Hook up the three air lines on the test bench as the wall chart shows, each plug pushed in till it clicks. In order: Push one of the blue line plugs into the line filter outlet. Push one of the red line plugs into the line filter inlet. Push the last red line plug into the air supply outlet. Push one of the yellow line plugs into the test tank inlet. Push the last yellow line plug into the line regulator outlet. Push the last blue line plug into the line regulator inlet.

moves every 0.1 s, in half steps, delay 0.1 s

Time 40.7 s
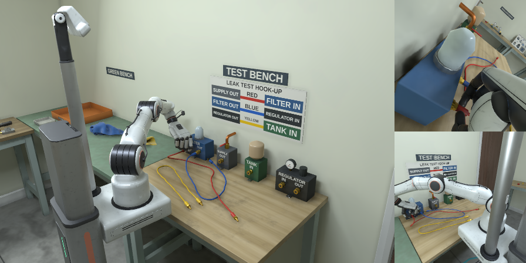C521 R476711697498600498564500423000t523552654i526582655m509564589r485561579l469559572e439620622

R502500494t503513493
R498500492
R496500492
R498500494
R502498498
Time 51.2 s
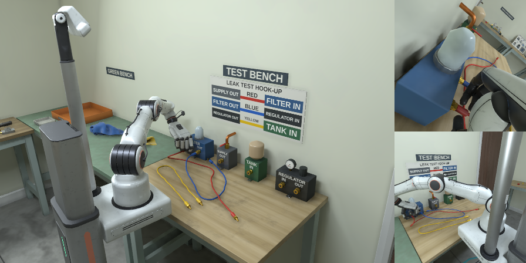C521 R476711697498600498564500423013t524542654i524591656m509561605r486557594l469555584e439619622

hold
hold
hold
hold
hold
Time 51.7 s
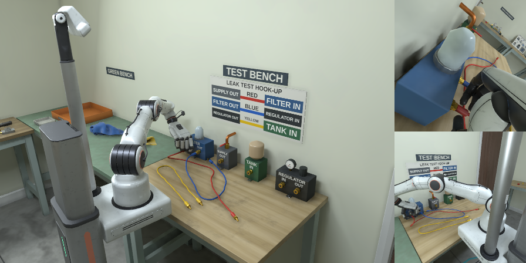C521 R476711697498600498564500423013t524542654i524591656m509561605r486557594l469555584e439619622

hold
hold
hold
hold
hold
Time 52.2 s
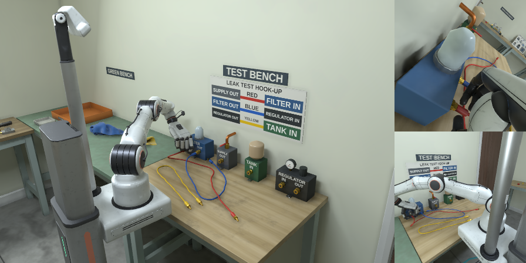C521 R476711697498600498564500423013t524542654i524591656m509561605r486557594l469555584e439619622

hold
hold
hold
hold
hold
